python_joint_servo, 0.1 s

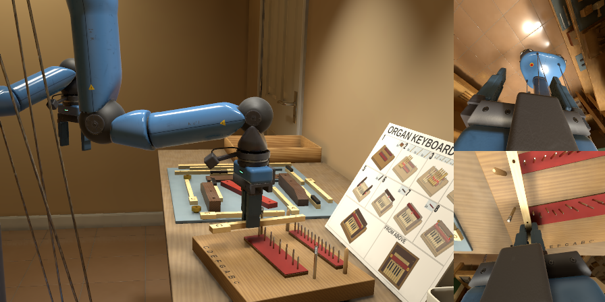R joints 62 -5 106 0 -101 -29, 231 -501 932, 0 0 -100, -55 -84 0, 11. L joints 0 -13 123 0 -109 0, 345 216 982, 0 0 -100, 0 -100 0, 94. Torso joints 832. Base. Camera -622 -1035 1300, 80 56 -21, 58 -82 2
right.servo_j([1.084, -0.090, 1.852, 0.000, -1.765, -0.505])
right.gripper.move(0.011)
left.servo_j([0.000, -0.232, 2.142, 0.000, -1.911, 0.000])
left.gripper.move(0.094)
torso.move(0.832)
base.move(0.000, 0.000, 0.000)

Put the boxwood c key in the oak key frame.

right.servo_j([1.084, -0.091, 1.839, -0.001, -1.751, -0.504])
right.gripper.move(0.000)
left.servo_j([-0.001, -0.232, 2.143, 0.000, -1.911, 0.001])
